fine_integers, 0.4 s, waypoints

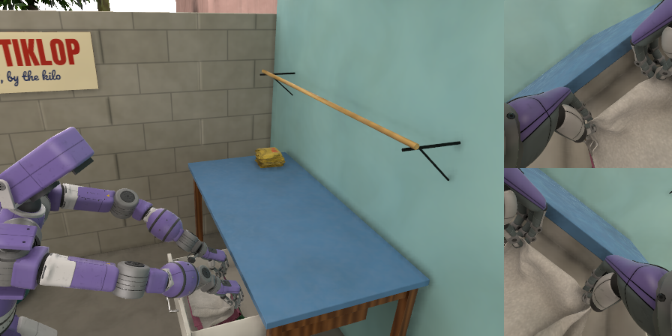R 716 -83 721, 14 1 -99, 99 9 14, 0, tips 15 44 122, 20 58 125, 4 58 124, -13 53 122. L 716 89 723, 14 -2 -99, -99 8 -14, 0, tips 20 -44 122, 22 -59 126, 4 -52 123, -12 -50 122. Base. Camera 399 -1145 1804, 31 85 -42, 94 -33 3
71579,-8348,72090,20474,22497,1561,0,1523,4421,12200,2037,5783,12509,402,5791,12442,-1262,5300,12177,71550,8860,72262,-20651,22418,-1633,0,2023,-4438,12248,2179,-5896,12624,397,-5168,12324,-1246,-5040,12182,0,0,0

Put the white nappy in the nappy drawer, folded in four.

71686,-8428,71540,20447,22458,1543,32,1927,6878,10917,1992,4069,11751,450,4979,12057,-1262,5289,12175,71638,8929,71652,-20616,22387,-1639,0,1926,-6998,10862,1942,-3672,11667,475,-4659,12035,-1246,-5079,12183,0,0,0
